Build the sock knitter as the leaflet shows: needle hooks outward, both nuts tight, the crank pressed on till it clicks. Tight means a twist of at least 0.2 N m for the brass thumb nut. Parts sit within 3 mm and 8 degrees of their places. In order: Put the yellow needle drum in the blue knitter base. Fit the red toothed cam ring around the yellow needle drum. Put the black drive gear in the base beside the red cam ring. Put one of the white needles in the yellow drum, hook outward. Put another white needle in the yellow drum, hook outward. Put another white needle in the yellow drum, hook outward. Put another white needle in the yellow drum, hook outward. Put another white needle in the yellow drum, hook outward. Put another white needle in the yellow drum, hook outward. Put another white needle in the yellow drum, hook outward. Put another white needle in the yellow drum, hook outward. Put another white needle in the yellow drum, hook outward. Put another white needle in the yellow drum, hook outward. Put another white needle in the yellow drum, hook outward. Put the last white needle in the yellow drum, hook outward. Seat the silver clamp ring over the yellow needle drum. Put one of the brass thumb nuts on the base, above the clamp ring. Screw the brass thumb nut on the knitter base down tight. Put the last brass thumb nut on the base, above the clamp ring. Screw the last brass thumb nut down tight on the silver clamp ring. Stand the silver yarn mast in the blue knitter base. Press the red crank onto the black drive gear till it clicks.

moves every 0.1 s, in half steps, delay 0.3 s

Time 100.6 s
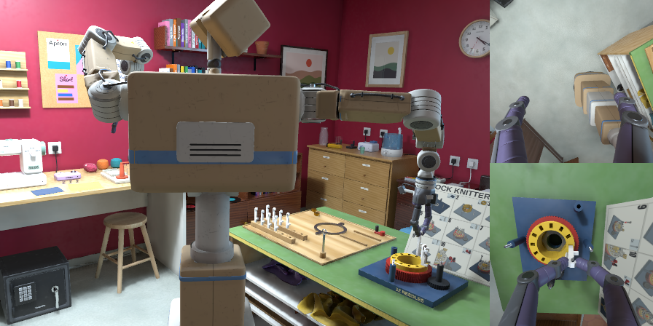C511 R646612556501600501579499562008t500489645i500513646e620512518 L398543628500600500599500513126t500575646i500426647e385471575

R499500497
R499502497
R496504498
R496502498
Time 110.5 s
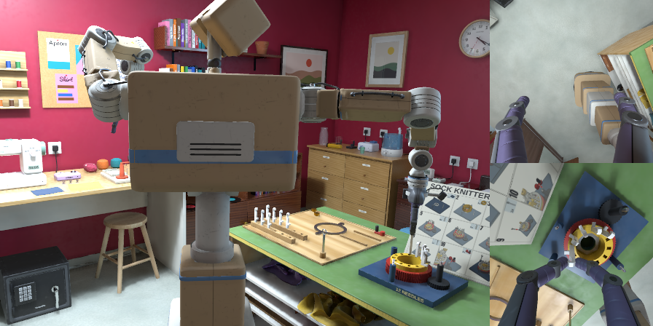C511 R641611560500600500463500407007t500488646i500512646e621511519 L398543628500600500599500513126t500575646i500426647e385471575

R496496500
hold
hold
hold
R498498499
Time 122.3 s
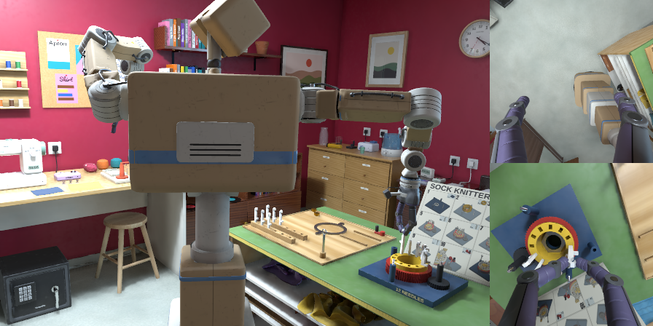C511 R635612561499600502486498599008t500489645i500513646e620512517 L398543628500600500599500513126t500575646i500426647e385471575

R498506499
R498508499
R497508496
R497508496
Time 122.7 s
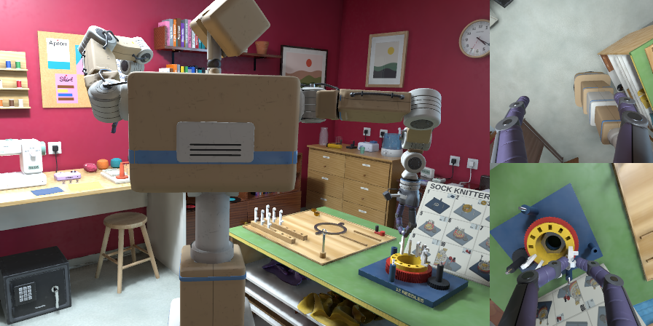C511 R635614561499600502486498599008t500489645i500513646e620512518 L398543628500600500599500513126t500575646i500426647e385471575

R498506499
R499508497
R499508497
R498506499
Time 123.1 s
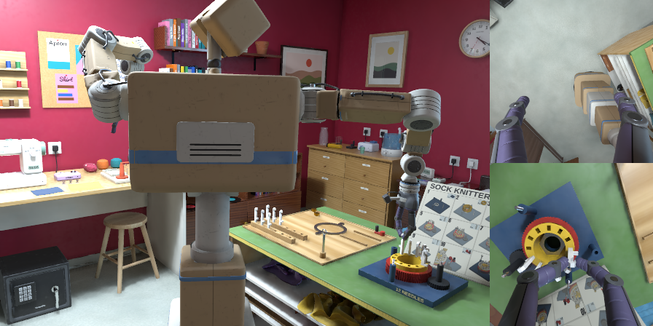C511 R635616561499600502486498599008t500489645i500513646e621513519 L398543628500600500599500513126t500575646i500426647e385471575

R498506499
R499508497
R497508496
R498506499
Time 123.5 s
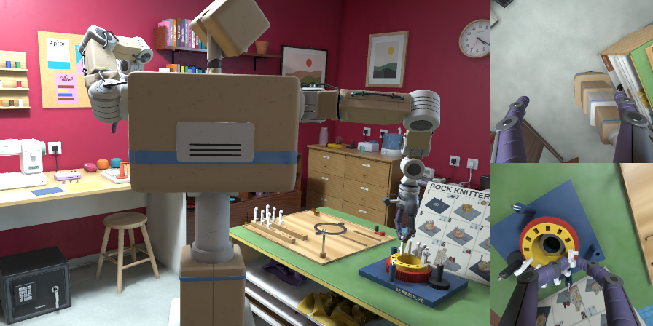C511 R635619561499600502486498599008t500489645i500513646e621513520 L398543628500600500599500513126t500575646i500426647e385471575

R498504499
hold
R499498497
hold
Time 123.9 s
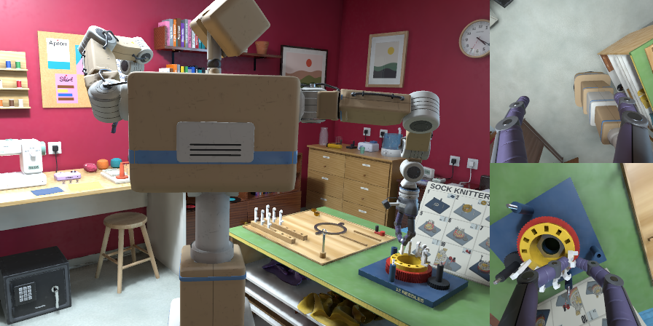C511 R635621561499600502486498599008t500489645i500513646e621514521 L398543628500600500599500513126t500575646i500426647e385471575

hold
Rt500510496i500484494
Rt500504499i500493498
Rt500499500i500501500
Rt500497500i500503500
Rt500495500i500505500
Rt500488500i500511500
R496498498i500509500
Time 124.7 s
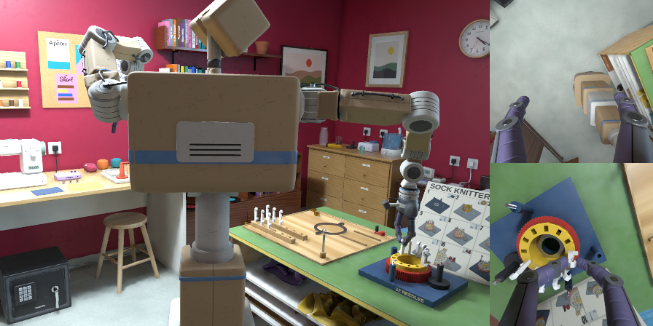C511 R635621561499600502486498599010t500487646i500514646e621514521 L398543628500600500599500513126t500575646i500426647e385471575

Rt500493500i500506500
hold
R499496497
R499494497
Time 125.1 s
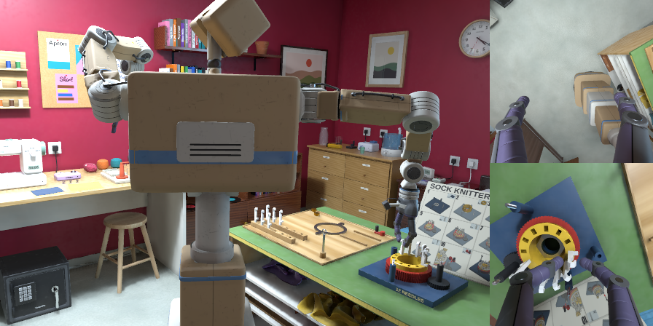C511 R635621561499600502486498599030t500476646i500523646e621514521 L398543628500600500599500513126t500575646i500426647e385471575

R499474497
R496448500
R472444517500496500500
R442452543500492500500
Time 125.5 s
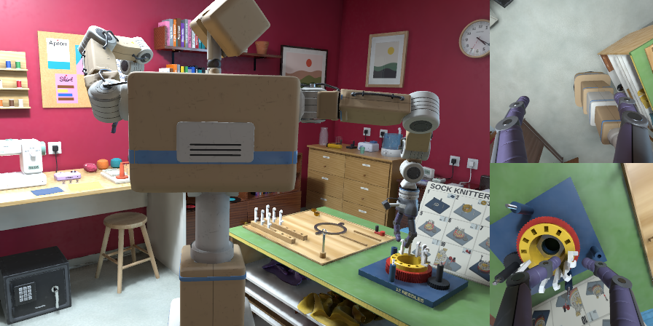C511 R635619561499600502486497599032t500475646i500524646e621513520 L398543628500600500599500513126t500575646i500426647e385471575

R417474562498490499500e511508543
R405494572498488499500e512516568
R400502579500486500500
R401504577500486500500
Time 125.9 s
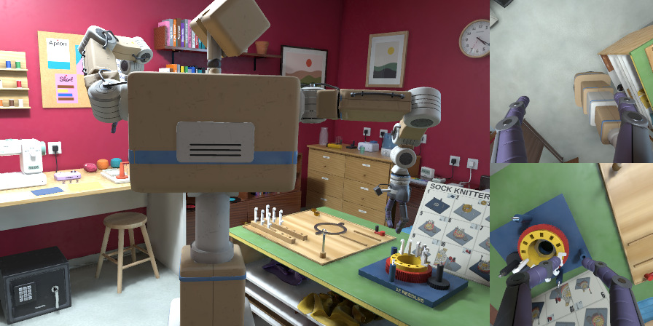C511 R624610569499600502481498598032t500475646i500524646e621512522 L398543628500600500599500513126t500575646i500426647e385471575

R400504574499486502500
R400502574501486503500
R400504574502486501500
R401504572500486500500
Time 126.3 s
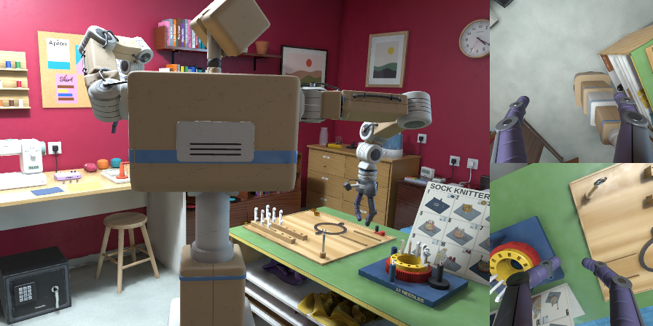C511 R603611587499600501471499596032t500475646i500524646e623514544 L398543628500600500599500513126t500575646i500426647e385471575

R400504574500486500500
R402504575500488500500
R403502573500488500500e428502608
R400502574500486500500
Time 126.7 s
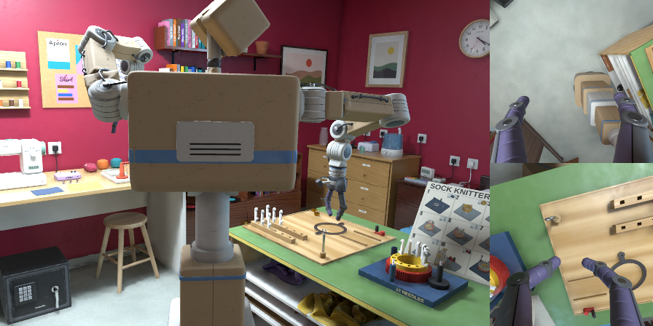C511 R581613604500600501461499592032t500475646i500524646e615516572 L398543628500600500599500513126t500575646i500426647e385471575

R399502576502486501500
R403504573502486501500
R402504575502486501500
R400504574500486500500
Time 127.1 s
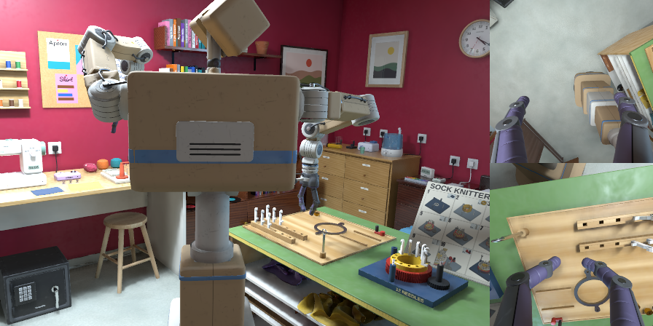C511 R559615621500600500452500588032t500475646i500524646e597518594 L398543628500600500599500512126t500575646i500426647e385471575

R407504569501488498500
R418508560503488499500
R445518540
R473526520502496501500
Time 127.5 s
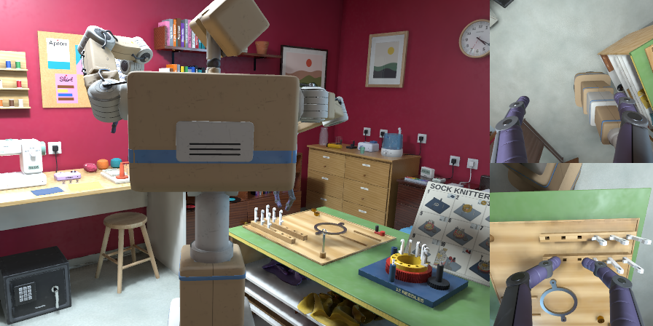C511 R538616638500600500443500582032t500475646i500524646e574520607 L397543628500600500599500512126t500575646i500426647e384470575

R490520506
R500506500
hold
hold
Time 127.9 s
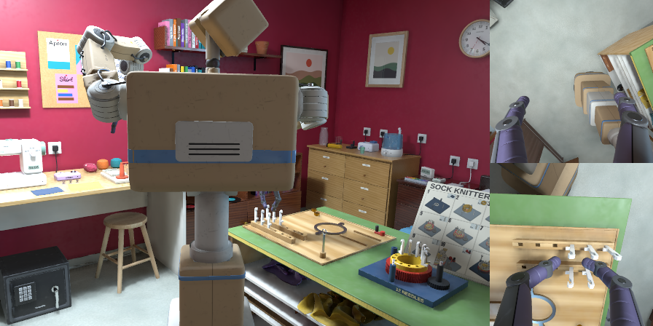C511 R530621644499600500440500580032t500475646i500524646e562524609 L397543628500600500599500512126t500575646i500426647e384470575

R502508496501498498500t500503500i500497500
R504520497t500505500i500495500
R504524497500498500500
R502522496t500505500i500495500
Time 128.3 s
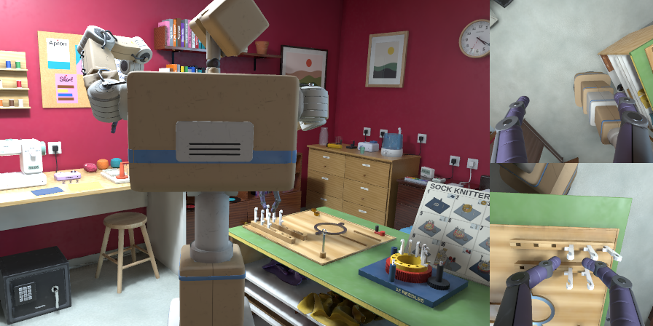C511 R530622644500600500439500580031t500476646i500524646e561525609 L397543628500600500599500513126t500575646i500426647e384470575

R500512496t500505500i500495500
Ri500495500e490498502
Rt500505500i500495500
R502496496t500505500i500495500
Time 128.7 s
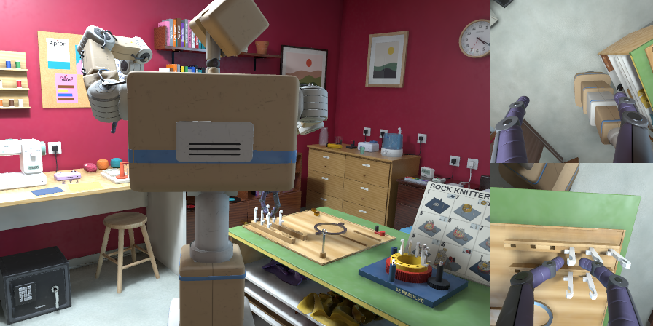C511 R530627644500600500439500579019t500482646i500518646e560528609 L397543628500600500599500513126t500575646i500426647e384470575

Ri500495500
R501492498t500501500i500499500
R501470498t500505497i500492496
R503448493t500510495i500485492
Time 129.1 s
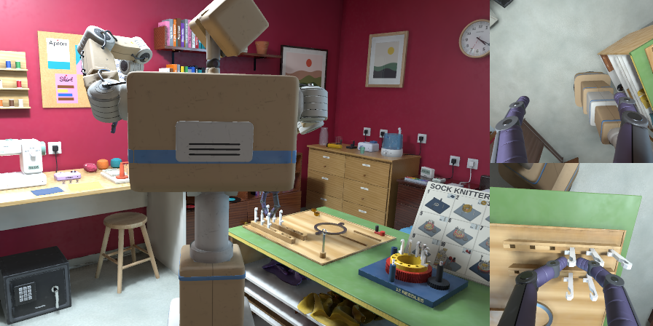C511 R530627644500600500439500579010t500487646i500514647e560527609 L397543628500600500599500513126t500575646i500426647e384471575

R525438472500504500500t500512494i500481491
R548440450500506500500
R569462431500508500500
R582482417498512499500
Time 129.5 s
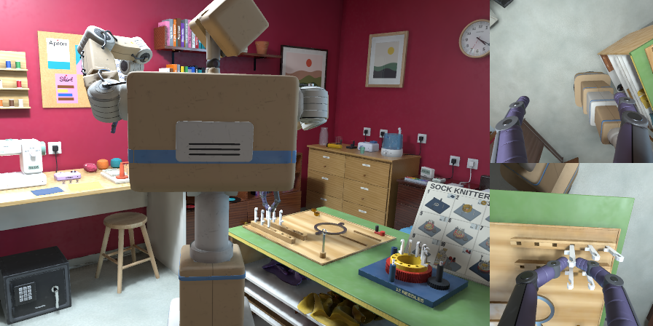C511 R532618642500600501440499580008t500488645i500512646e566521609 L397543628500600500599500512126t500575646i500426647e384471575

R586490413497512501500e593486454
R589492412497512501500e591486444
R586492413498512499500e587494435
R586490413498512499500
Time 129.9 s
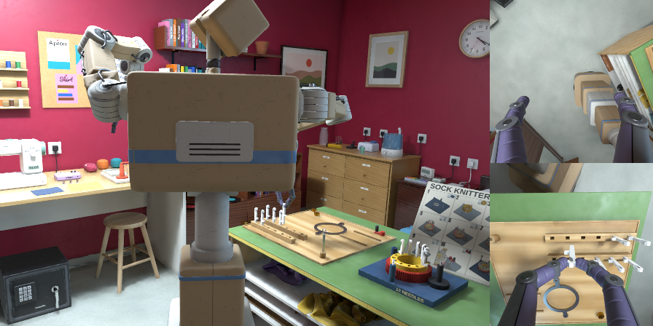C511 R549613626500600501446499584008t500488645i500512646e589517600 L398543628500600500599500513126t500575646i500426647e385471575

R586490413497512501500
R584490412497512501500
R584492412498512499500
R586492413498512499500
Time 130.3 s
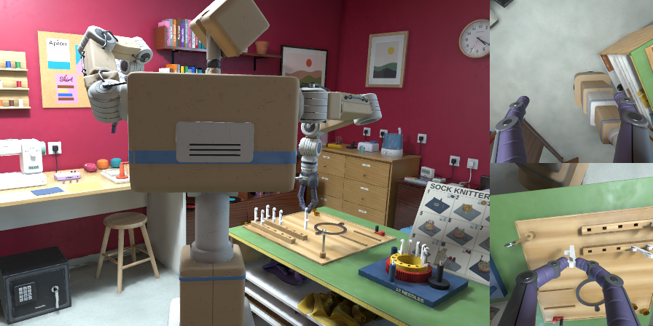C511 R568611607500600501454499589008t500488645i500512646e608516582 L398543628500600500599500513126t500575646i500426647e385471575

R584490414498512499500
R584490412498512499500
R583490415500510500500
R584490412500510500500
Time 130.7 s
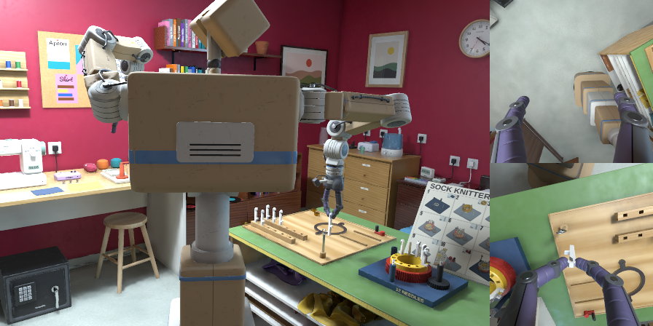C511 R587610588500600500462499593008t500488645i500512646e621515555 L398543628500600500599500513126t500575646i500426647e385471575

R584490414499512497500e489494375
R583490415499512497500
R582490417500512500500
R583490415500512500500
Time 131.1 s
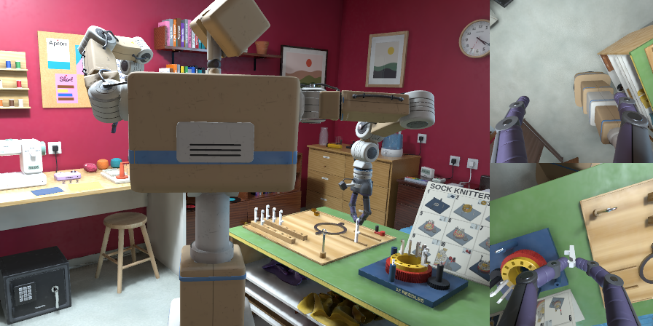C511 R606608570500600501470499595008t500488645i500512646e622513525 L398543628500600500599500513126t500575646i500426647e385471575

R584490414499512497500e470490432
R583492415499510497500
R575498423498510499500
R562506435499510497500
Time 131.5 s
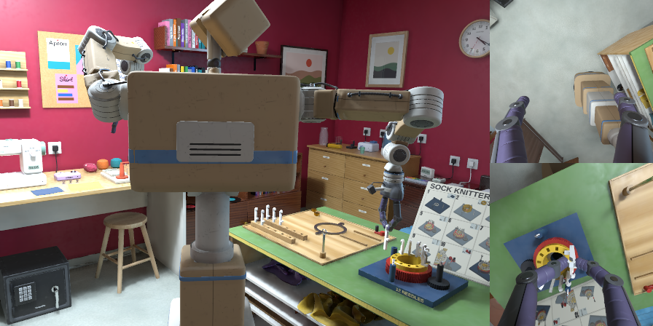C511 R624607551499600500479499598008t500488645i500512646e616510505 L398543628500600500599500513126t500575646i500426647e385471575

R540520459
R516528481
R503518495
R499504497500500500500
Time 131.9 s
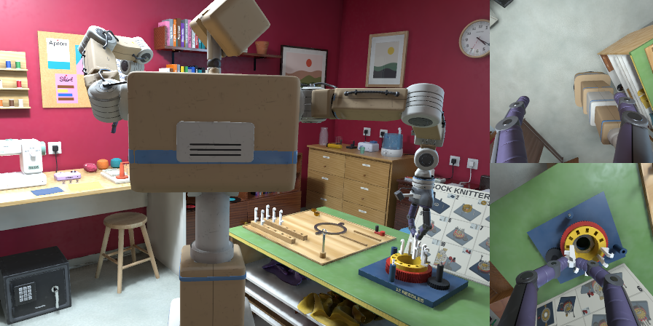C511 R638609538500600500485500599008t500488645i500512646e613509500 L398543628500600500599500512126t500575646i500426647e385471575

hold
hold
hold
hold
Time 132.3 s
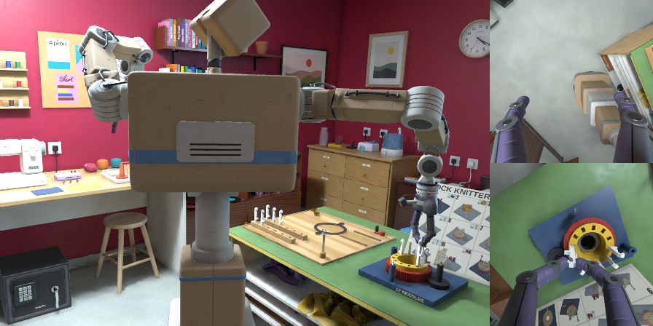C511 R639612537499600500485500599008t500488645i500512646e613511501 L398543628500600500599500513126t500575646i500426647e385471575

hold
R496498500
hold
hold
R499496497
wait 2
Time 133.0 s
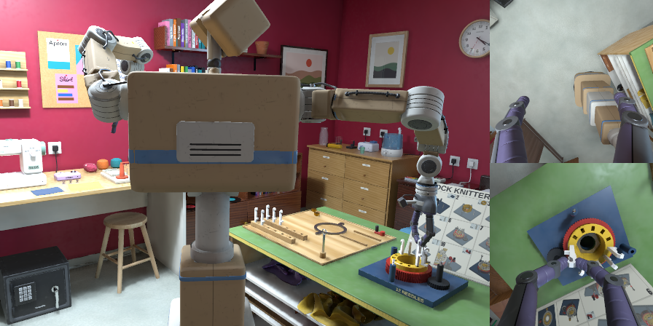C511 R638612537500600500485500599008t500488645i500512646e613511501 L398543628500600500599500513126t500575646i500426647e385471575

R499496497503502499500
hold
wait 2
R496498498
R496500498
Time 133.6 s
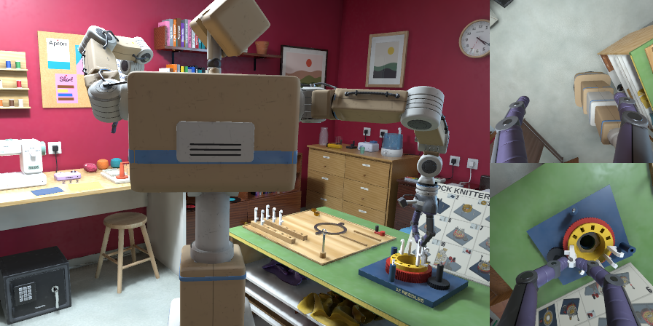C511 R639612537500600501486499599008t500488645i500512646e613511500 L398543628500600500599500513126t500575646i500426647e385471575

R499502497
R499504497
R499504497
R498504499
R498506499
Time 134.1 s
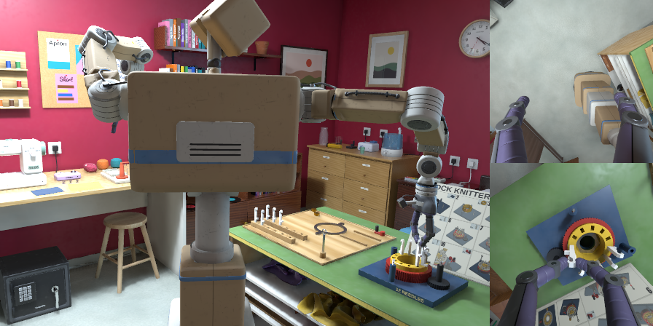C511 R638612537500600501486499599008t500488645i500512646e613511500 L398543628500600500599500513126t500575646i500426647e385471575

R499508497
R499508497
R499506497
R497506496
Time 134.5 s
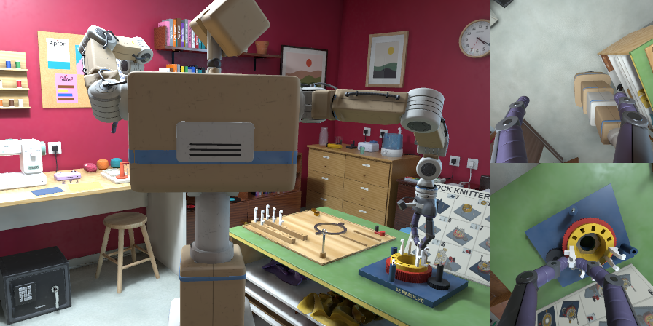C511 R638614538500600501486499599008t500488645i500512646e613512501 L398543628500600500599500513126t500575646i500426647e385471575

R496508498
R498508499
R498508499
R499508497
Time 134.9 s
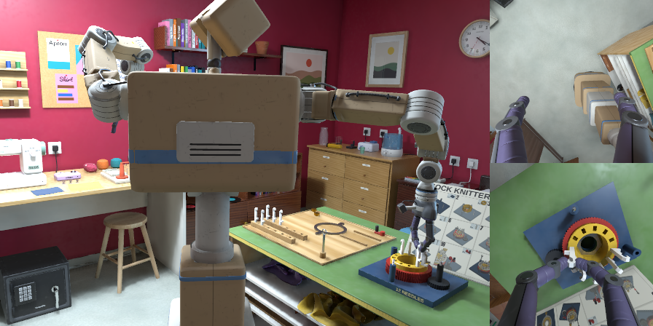C511 R638617537500600501486499599008t500488645i500512646e613514502 L398543628500600500599500513126t500575646i500426647e385471575

R499508497
R498508499
R498506499
R499504497
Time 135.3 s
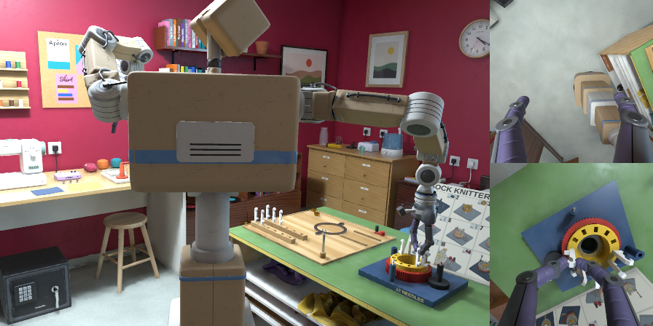C511 R639619537500600501486499599008t500488645i500512646e614515502 L398543628500600500599500513126t500575646i500426647e385471575

hold
hold
hold
Rt500507497i500489496
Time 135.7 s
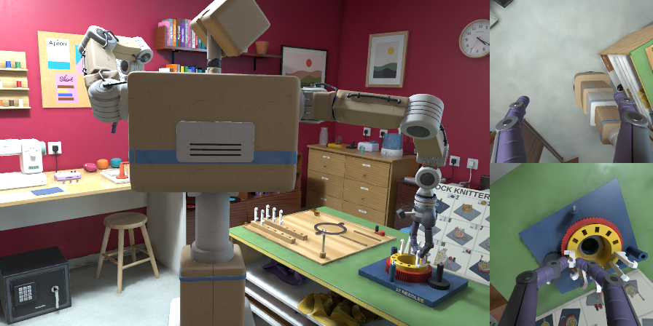C511 R639621537500600501486499599008t500488645i500512646e614516503 L398543628500600500599500513126t500575646i500426647e385471575

R496498498t500501500i500498500
Rt500498500i500502500
Rt500496500i500504500
Rt500492500i500508500
Rt500489500i500511500
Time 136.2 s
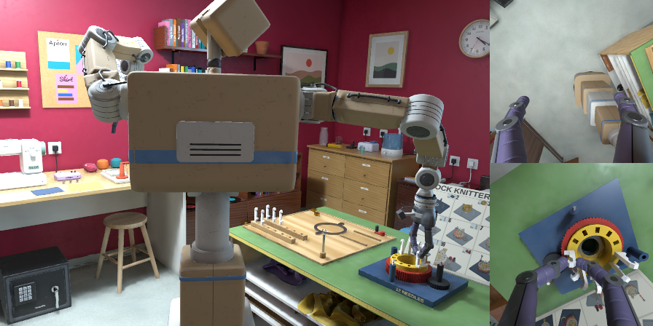C511 R638621538500600501486499599010t500487646i500513646e614516503 L398543628500600500599500513126t500575646i500426647e385471575

Rt500492500i500508500
Rt500496500
R499496497
hold
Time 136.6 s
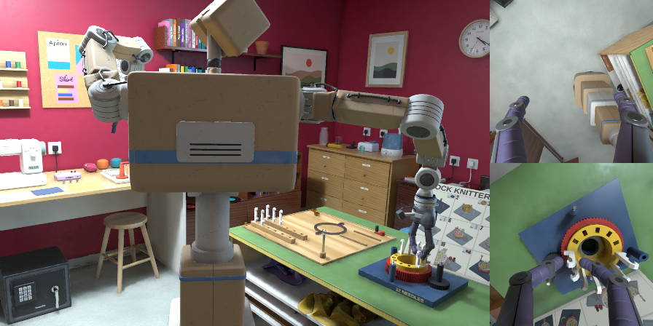C511 R638621538500600501486499599030t500476645i500523646e614516503 L398543628500600500599500513126t500575646i500426647e385471575

R499486497e496502494
R498460499
R488442512
R463446540500496500500
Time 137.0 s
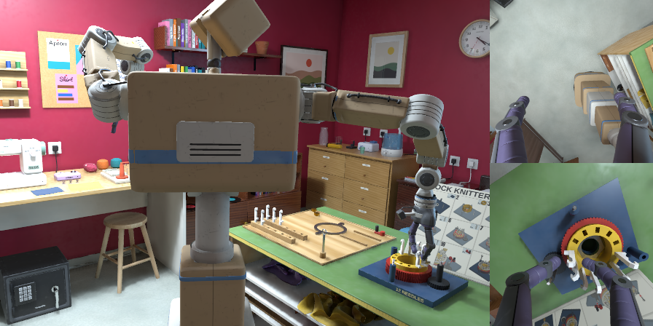C511 R638620537500600501486499599032t500476646i500524646e614516502 L398543628500600500599500513126t500575646i500426647e385471575

R440464569500490500500
R427484587500488500500
R421500595500488500500
R417504598500488500500e533522589
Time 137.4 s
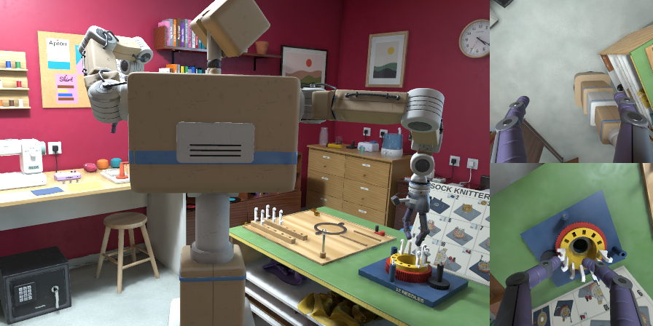C511 R631610546500600501482499598032t500476646i500524646e614511503 L398543628500600500599500513126t500575646i500426647e385471575

R417502595499488502500
R417502595501488503500
R417504593502488501500
R417502595500488500500
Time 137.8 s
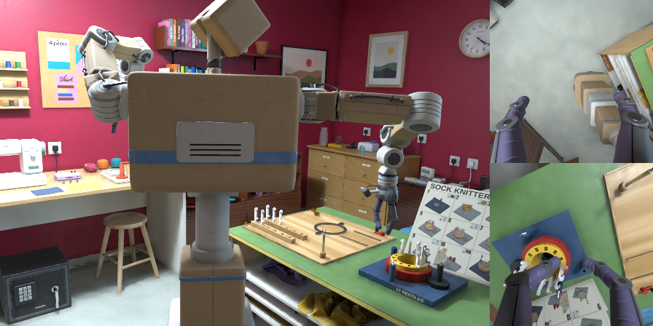C511 R614611568501600501473500596032t500476646i500524646e621514522 L398543628500600500599500513126t500575646i500426647e385471575

R417502598500488500500
R419504594499488502500
R417502595501486503500
R418502596502486501500e446496627
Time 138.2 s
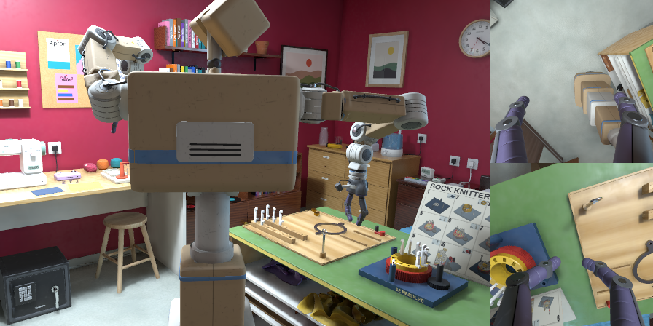C511 R599612586501600500466500594032t500476646i500524646e623515544 L398543628500600500599500513126t500575646i500426647e385471575

R418502596500488500500e432492623
R419500594500488500500
R417502595502488501500
R417504595502488501500
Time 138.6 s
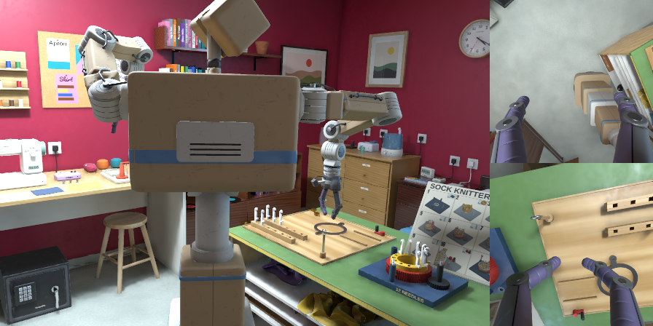C511 R581614608500600500457500590032t500476646i500524646e614515573 L398543628500600500599500513126t500575646i500426647e385471575

R417504595502486501500
R419502594503488499500
R423502592503488499500
R429506583501488498500
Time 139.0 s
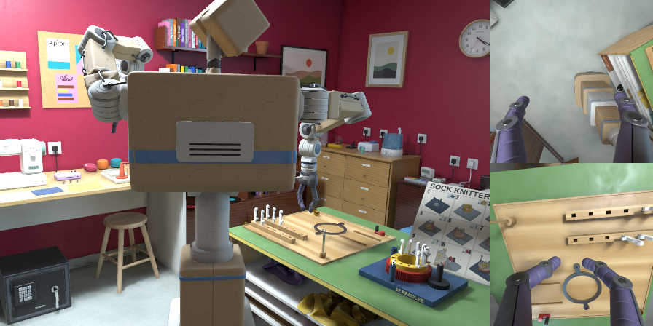C511 R561615632500600499447500585032t500476646i500524646e591516598 L398543628500600500599500512126t500575646i500426647e385471575

R440512569503490499500
R463522540
R484524519502498501500
R497514505
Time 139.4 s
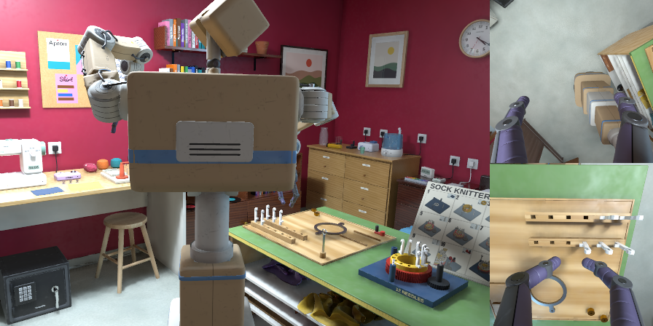C511 R545618651500600499441501580032t500476646i500524646e566520609 L397543628500600500599500512126t500575646i500426647e384471575

hold
hold
hold
hold
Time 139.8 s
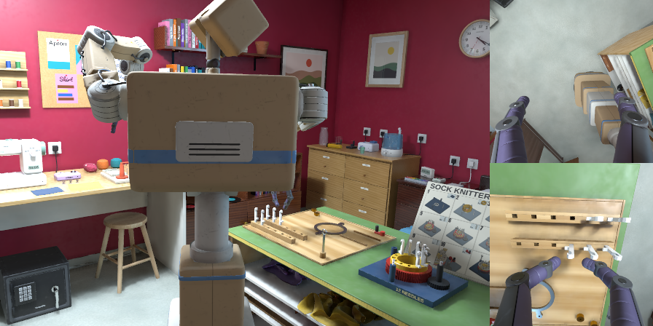C511 R543621654500600499440500580032t500476646i500524646e560524609 L397543628500600500599500512126t500575646i500426647e384470575

hold
R502498492
R504498491
R503496493
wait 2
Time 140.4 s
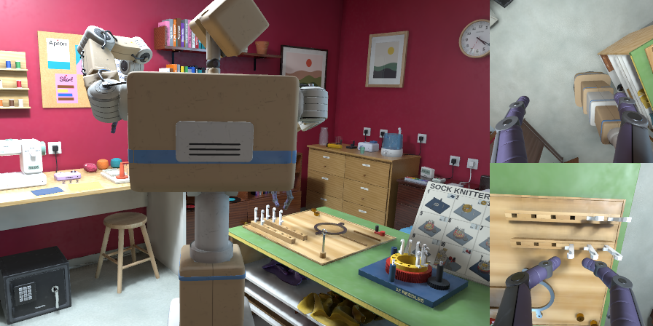C511 R543622654500600500440500580032t500476646i500524646e561524609 L397543628500600500599500513126t500575646i500426647e384471575

R498508495501498498500t500501501i500499501
R496520494t500504501i500496501
R497522496i500496500
R499520497t500506500i500494500
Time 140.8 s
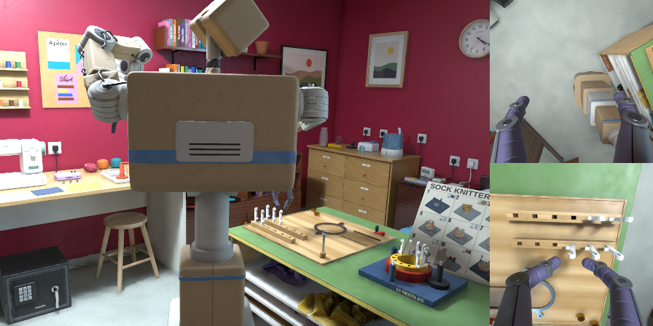C511 R544622654500600500440500580032t500476646i500524646e560524609 L397543628500600500599500513126t500575646i500426647e384471575

R500512496t500506500i500494500
Rt500506500i500495500
Rt500506500i500495500
Rt500506500i500494500
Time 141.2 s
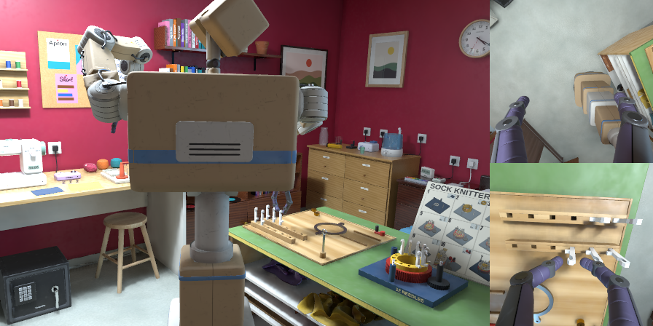C511 R543627654501600500439501579024t500480646i500520647e558528609 L397543628500600500599500513126t500575646i500426647e384471575

Rt500506500
R500492496t500502499i500498499
R501468494t500506497i500491496
R505446489500502500500t500510495i500483492e524456505
